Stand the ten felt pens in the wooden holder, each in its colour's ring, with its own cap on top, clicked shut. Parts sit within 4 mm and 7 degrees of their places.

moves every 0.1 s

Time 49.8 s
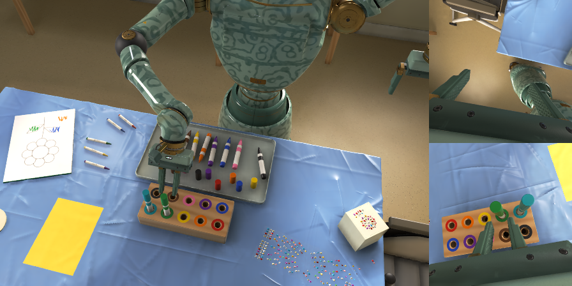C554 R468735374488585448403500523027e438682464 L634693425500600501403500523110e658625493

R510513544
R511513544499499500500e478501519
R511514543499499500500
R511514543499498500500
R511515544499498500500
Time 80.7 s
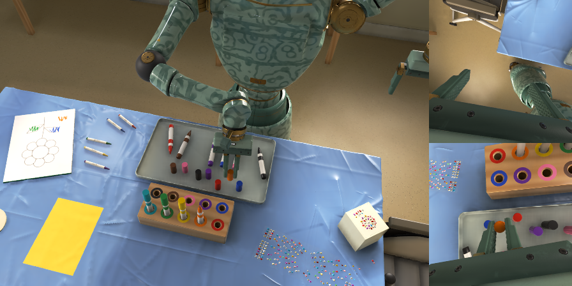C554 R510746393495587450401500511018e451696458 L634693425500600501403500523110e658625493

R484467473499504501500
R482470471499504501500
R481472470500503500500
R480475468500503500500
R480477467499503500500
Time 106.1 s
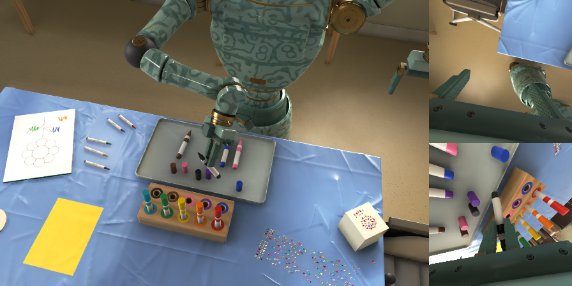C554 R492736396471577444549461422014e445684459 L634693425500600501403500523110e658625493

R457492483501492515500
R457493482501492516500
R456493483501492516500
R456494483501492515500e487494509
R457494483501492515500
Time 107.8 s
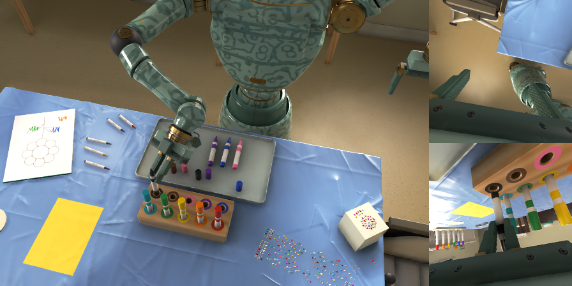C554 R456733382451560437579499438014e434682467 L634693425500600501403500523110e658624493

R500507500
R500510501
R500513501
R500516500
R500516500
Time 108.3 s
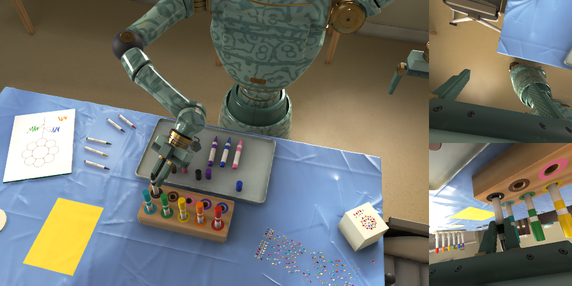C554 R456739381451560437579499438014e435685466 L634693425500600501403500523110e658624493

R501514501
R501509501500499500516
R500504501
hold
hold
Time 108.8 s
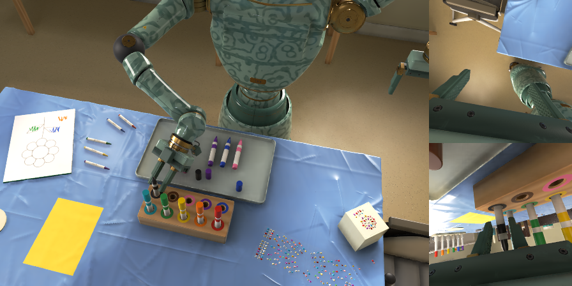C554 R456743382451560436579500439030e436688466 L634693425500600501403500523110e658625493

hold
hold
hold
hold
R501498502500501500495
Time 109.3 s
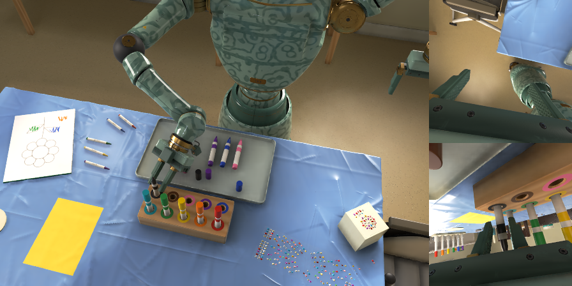C554 R456743382451560436579500439030e435688466 L634693425500600501403500523110e658625493

R506492509499505496500
R514483517498508492500
R520475526497512489500e498488500
R522472529495515486500e499486499
R515481520487524479500
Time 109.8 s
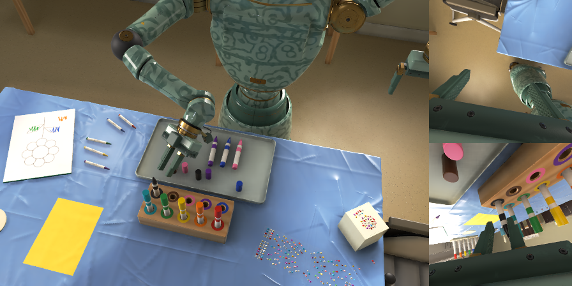C554 R464734391451564441567485427025e434683467 L634693425500600501403500523110e658625493

R506492508478533472500
R501499502473537468500
R500500500472538467500
R500500500472538467500
R500500501472538467500
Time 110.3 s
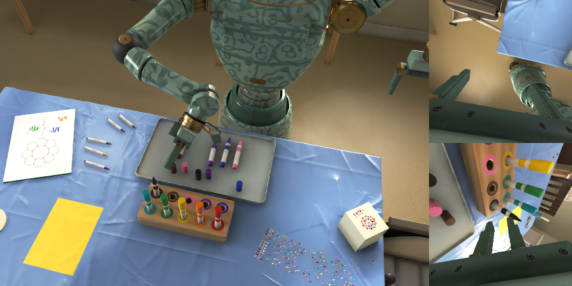C554 R465732393450565443492431428025e434689467 L634693425500600501403500523110e658625493

R500500501471537467500
R500499501471538467500e500511503
R500499500472538467500
R502500501474535469500
R510508504486522474500
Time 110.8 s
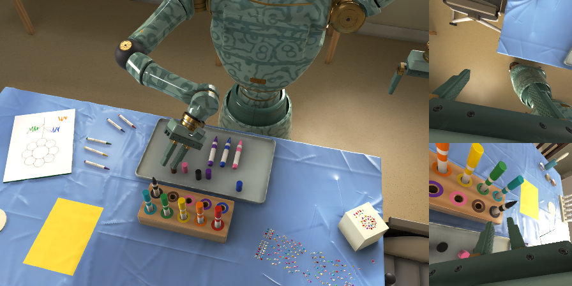C554 R465733393451565443422437496025e435695469 L634693425500600501403500523110e658624493

R518514508497506479500
R522517509503498481500
R523518510504496482500
R524518509504496482500
R523518509504496482500
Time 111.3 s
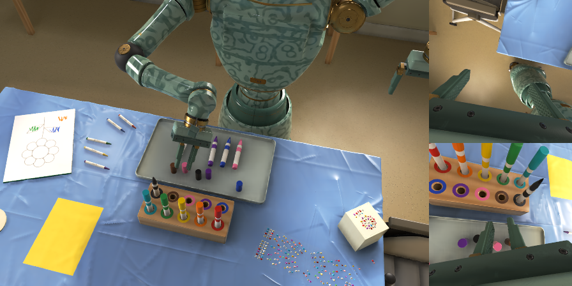C554 R476741397475580445405468497025e433701472 L634693425500600501403500523110e658624493

R522518509504496482500
R521518509503496482500
R517516507503496484500
R511512504502497487500
R505506502
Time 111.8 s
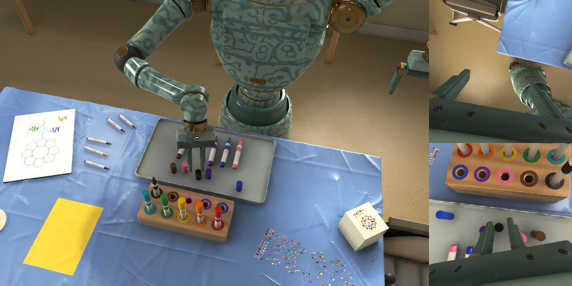C554 R486750400502586449401497490025e430707477 L634693425500600501403500523110e658624493

R502501501500499497500
hold
R500500501
hold
hold
R500509501501500500500
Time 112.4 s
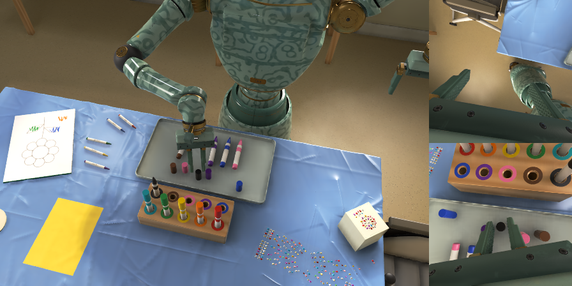C554 R486751401505586449401500489025e430707478 L634693425500600501403500523110e658624493

R500519501
R500521501
R500516500
R500508500
hold
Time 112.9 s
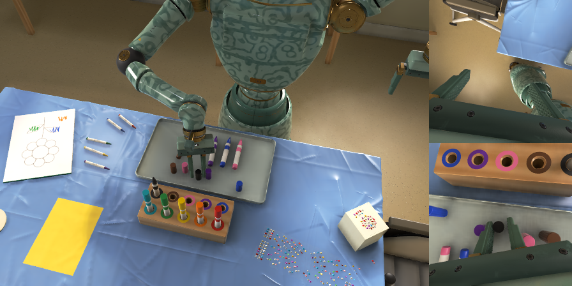C554 R486759401505586450401500489025e431711479 L634693425500600501403500523110e658624493

hold
R500500501500501500475
hold
hold
hold
R499498500
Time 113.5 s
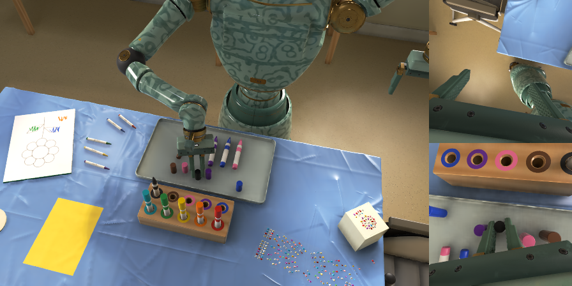C554 R486759401505586450400500490018e431711479 L634693425500600501403500523110e658624493

R498489499500502500500e498492496
R496478498500505500500
R491467494500507500500
R485462490500508500500
R480461486500507500500
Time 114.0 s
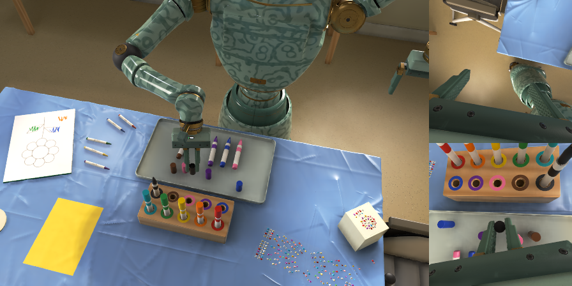C554 R481745398500586450400500500018e430704477 L634693425500600501403500523110e658625493

R476464484500507501500
R473466482500507501500
R471469481500507500500
R469471479500507500500
R469474479500508500500
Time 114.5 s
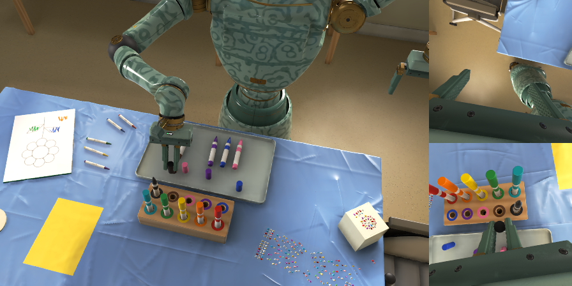C554 R466728388493587450401500513018e429695474 L634693425500600501403500523110e658625493

R472478481500508500500
R476483484499507500500
R481489488499506501500
R487495492499505501500
R493498496
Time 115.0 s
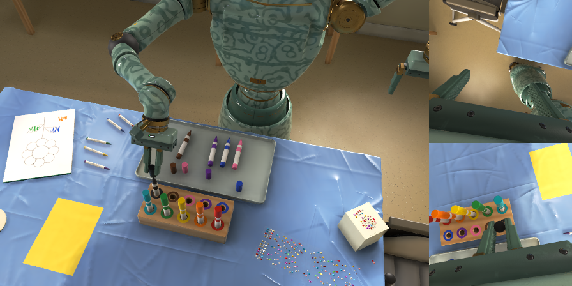C554 R456722381488586451403500524018e430690471 L634693425500600501403500523110e658625493

R498499499500501500500
hold
hold
R500507500
R501515500499501500500
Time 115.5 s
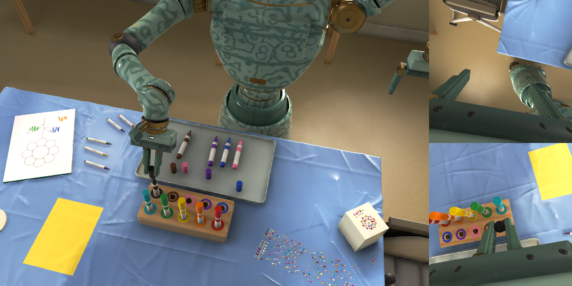C554 R456724381488586451403500524018e430691471 L634693425500600501403500523110e658625493

R501519500
R500519500
R500518500
R500517501501499500500
R500517501502500499500
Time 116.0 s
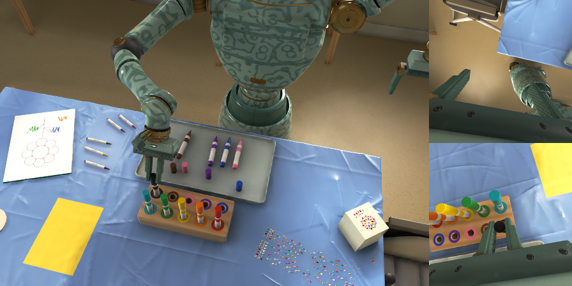C554 R456732381487586450403500524018e431695472 L634693426500600501403500523110e658625493

R500522501504500499500
R500526501
R500524500
R500510500503500499500
R500496500501500499500
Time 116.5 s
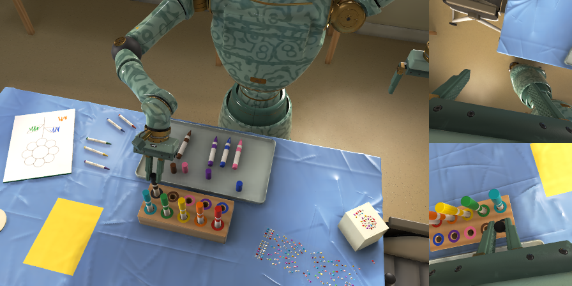C554 R456732381487586451403500525018e431696472 L634693426500600501403499523110e658625493

R500493500
hold
hold
hold
hold
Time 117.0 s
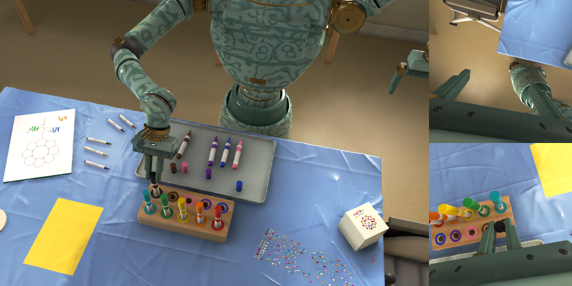C554 R456731381487586451403500525018e431695472 L634693425500600501403500523110e657625493

hold
hold
R500503500
R500506500500500500515
R500505500
hold
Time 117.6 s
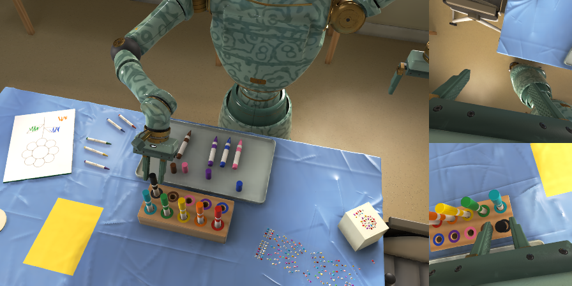C554 R456732381487586451403500525033e431696472 L634693425500600501403500523110e658625493

hold
R501500502499500500494
R503503510
R506507520499501500500
R509510531498501501500e485504517
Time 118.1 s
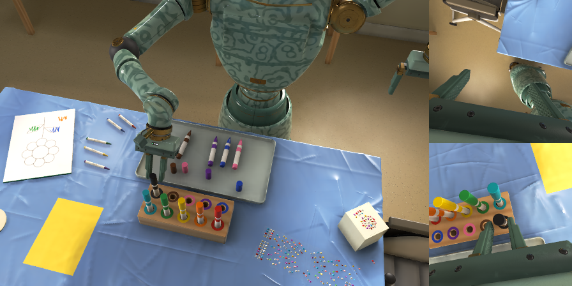C554 R458734384487586450403500525027e429697474 L634693425500600501403500523110e658625493

R512513537498501501500
R513515540498501500500
R513515541498501500500
R513516541498501501500
R513516541
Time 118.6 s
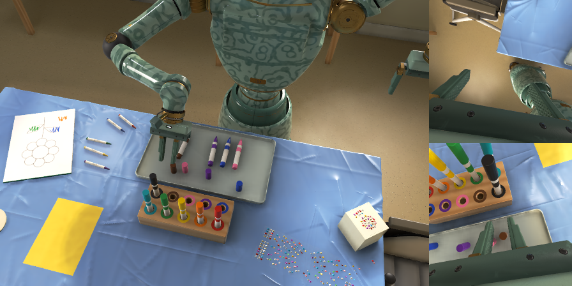C554 R464741404485583446404500527027e421701485 L634693425500600501403500523110e658625493

R513516540499501500500
R513515540498501500500
R512516540498501501500
R513516539499501501500
R512515535499501500500
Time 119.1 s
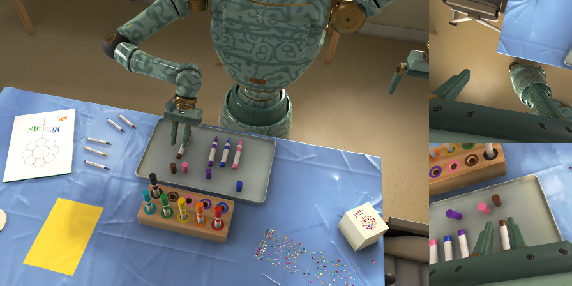C554 R471750425483581444404500529027e418706494 L634693425500600501403500523110e658625493

R510514530498501500500e499508509
R506511522
R504508514499501501500
R503505507
hold
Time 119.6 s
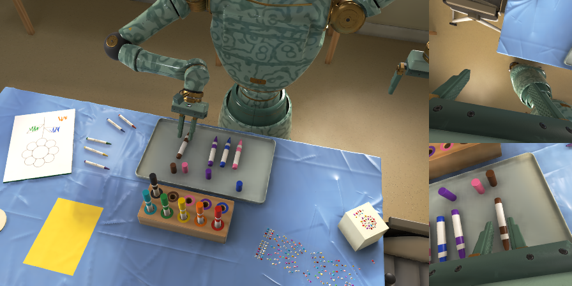C554 R474755435481579442405500530027e418710497 L634693425500600501403500523110e657625493

R500500501
hold
R500501500
R500507500
R499514500
R499516500
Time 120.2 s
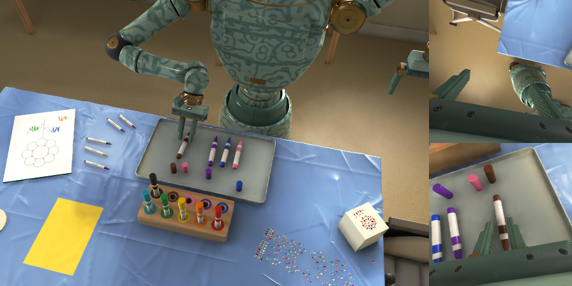C554 R474759435481579442405500530027e419711498 L634693425500600501403500523110e657625493

R500512501
R500507501
hold
hold
R500499500500501500473
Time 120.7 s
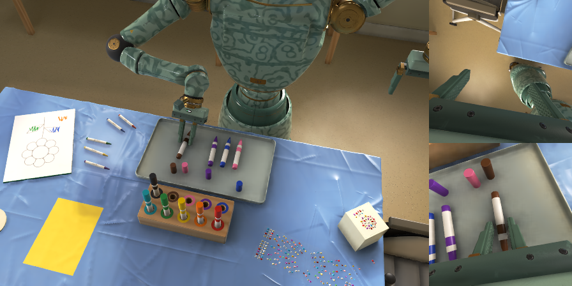C554 R474762435481579442405500530027e419712498 L634693425500600501403500523110e658625493

hold
hold
hold
R500497501500499500500
R500486501502496503500
R500473499504492507500
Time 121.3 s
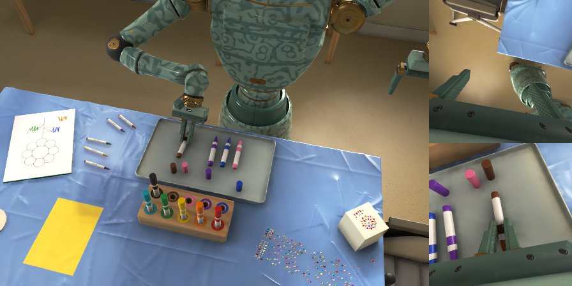C554 R474759435481580443404498529014e419712498 L634693425500600501403500523110e657625493

R499460494505488511500
R498456490506484514500
R498470492509473520500e500476483
R499488497511462527500e499483490
R500498500511455530500e499489496
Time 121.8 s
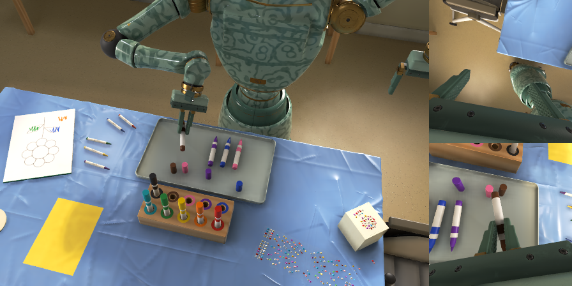C554 R473744432478581445407466487014e418701490 L634693425500600501403500523110e657625493

R501500501512454531500
R500500500512454531500
R500500500512453531500
R499500501512453531500
R499498499511456530500
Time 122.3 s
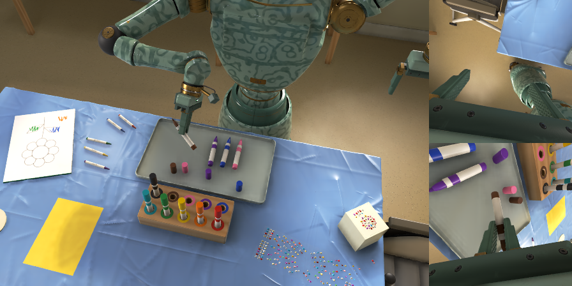C554 R473744432479581445477441422014e418697489 L634693425500600501403500523110e658625493

R499493486509468525500
R498488472505481519500
R497486465503488516500
R497486465503490515500
R497485465503490515500
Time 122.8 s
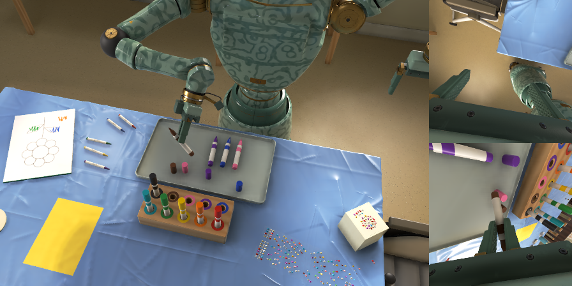C554 R472739419470578446528453416014e423692480 L634693425500600501403500523110e658625493

R497486464502489515500
R497487464502489515500
R497488464502490515500e516491482
R496488464502490515500
R497489463502489515500
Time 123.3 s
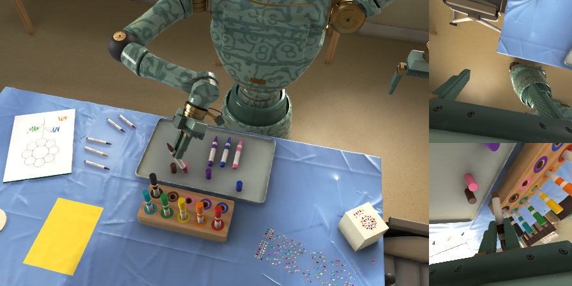C554 R470732400460572443554469422014e431688470 L634693425500600501403500523110e657625493

R497491463502489515500
R497493463502490515500
R497497466503490515500
R497502470503489514500
R498507479502490513500
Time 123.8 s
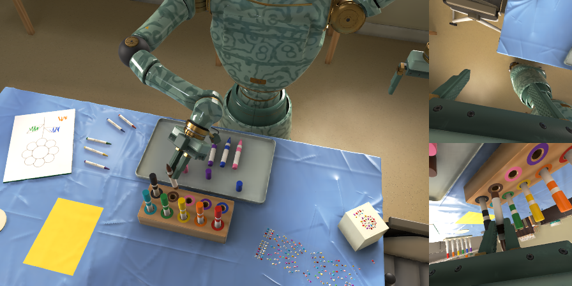C554 R469730382452564439573491433014e440687463 L634693425500600501403500523110e658625493

R499510489501492511500
R500508497500495506500
R500503500500498502500
hold
hold
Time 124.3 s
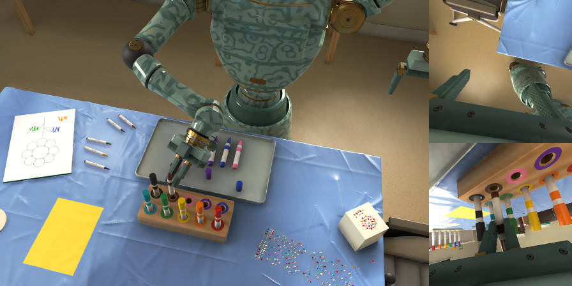C554 R469733379451559437579500438014e442689462 L634693425500600501403500523110e658625493

R499503501
R499506501
R499509500
R500510500
R500514500
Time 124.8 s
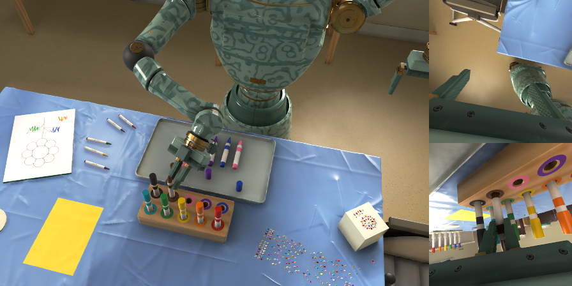C554 R468737379451559437579499438014e443690462 L634693425500600501403500523110e658625493

R500517501
R500516501
R500512501500500500516
R500506500
hold
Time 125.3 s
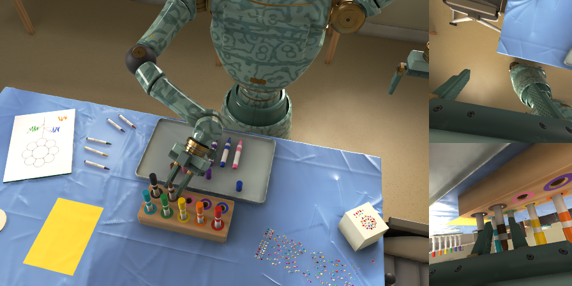C554 R468743379451560437579499438030e444694462 L634693425500600501403500523110e658625493

hold
hold
hold
hold
hold
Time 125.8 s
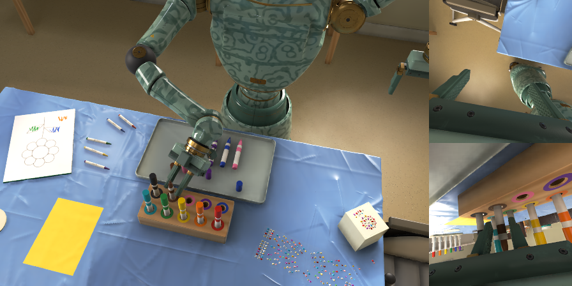C554 R468743379451560437579499438030e444694462 L634693425500600501403500523110e658625493

hold
R507491509499504496497
R514483519497509492500e499493499
R520474527496512489500
R522472529494516487500
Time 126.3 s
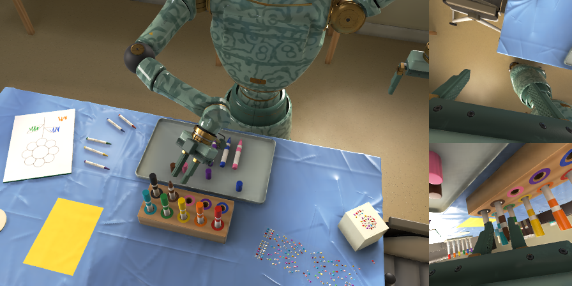C554 R474736387450563440570487429027e443692462 L634693425500600501403500523110e658625493

R515480520486524479500
R507492508477532471500
R500499502473537467500
R500500500472537467500
R500500500472537467500
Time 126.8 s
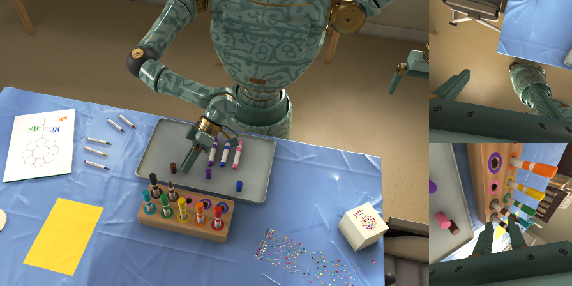C554 R477733390450564442502434425027e444696462 L634693425500600501403500523110e658625493

R500500501471537467500
R500499501471537467500
R500499500471537467500e504516503
R500499500472537467500
R499501502474535468500
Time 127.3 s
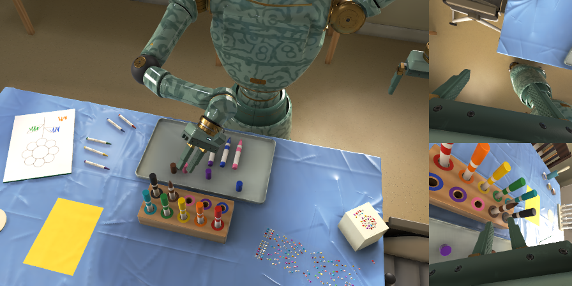C554 R477733390450564442427433489027e446705464 L634693425500600501403500523110e657625493

R495507508485524473500
R491514516496510478500
R488517519501503481500
R487518520502501482500
R488518519503501482500
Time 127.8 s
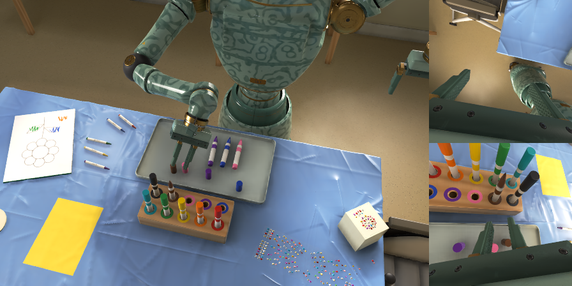C554 R472740398468577445406465506027e437712474 L634693425500600501403500523110e657625493

R488518519503500482500
R489518519503501482500
R489518518503501482500
R492515514502501484500
R494512509501501487500
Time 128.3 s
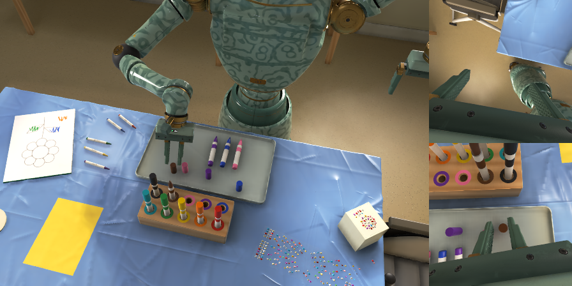C554 R467749406492586449400495507027e426714488 L634693425500600501403500523110e658625493

R497506505501500492500
hold
hold
hold
R500510500e501501501
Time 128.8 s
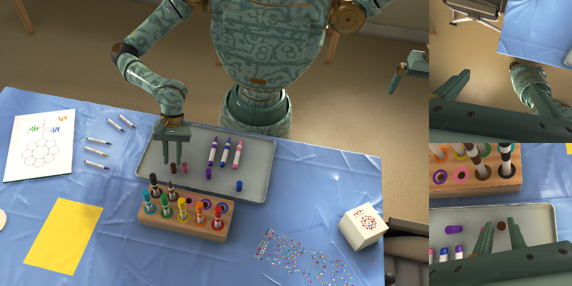C554 R466751407496586449400500507027e424715491 L634693425500600501403500523110e657625493

R501519500
R501521500
R500516500
R500509501
hold
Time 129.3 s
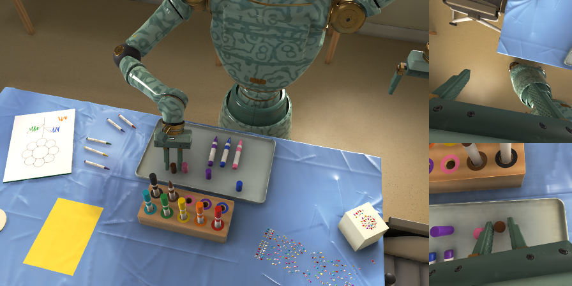C554 R466759407496586450400500507027e425717493 L634693425500600501403500523110e658625493

hold
R500500500500500500473
hold
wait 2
R500498500
R500489499500502500500
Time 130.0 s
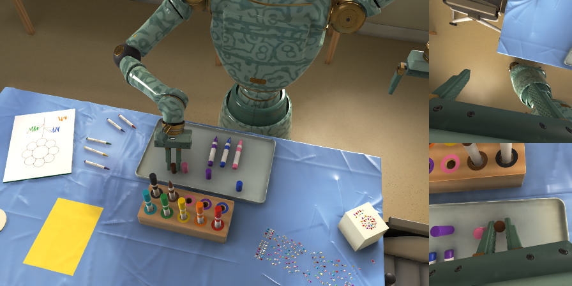C554 R466759407496586450400500507018e425717493 L634693425500600501403500523110e658625493

R500478497500503500500
R501467492500503500500
R501462487500503500500
R501461482500504500500
R501463479500504500500
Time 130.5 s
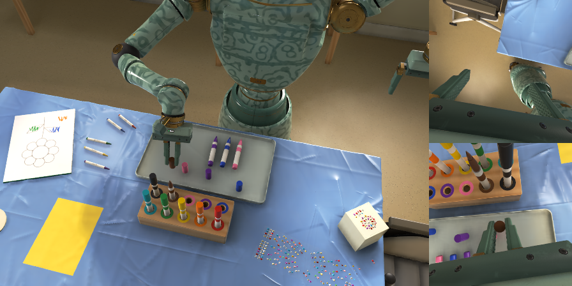C554 R467743402493586450401500513018e426711485 L634693425500600501403500523110e658625493

R502464475500504500500
R502466473500504500500
R502468471500504500500
R502470469499503500500
R503475469499503500500
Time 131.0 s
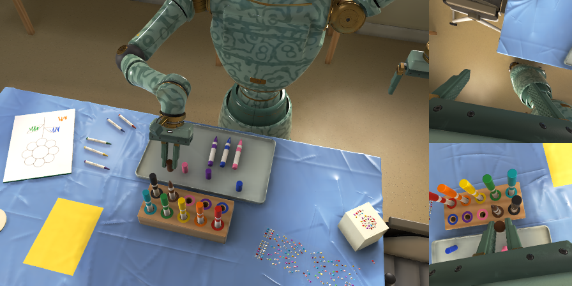C554 R468726387490587451402500519018e434702471 L634693425500600501403500523110e658625493

R502483473499503500500
R501493480499503500500
R500501487499503501500
R500503494
hold
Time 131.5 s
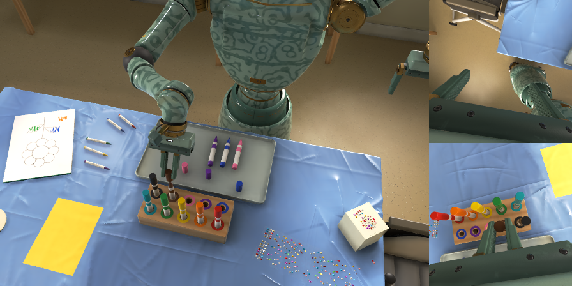C554 R468722378488586451403500524018e441698465 L634693425500600501403500523110e658625493

hold
hold
R500506501
R500513501500501499500
R499518501
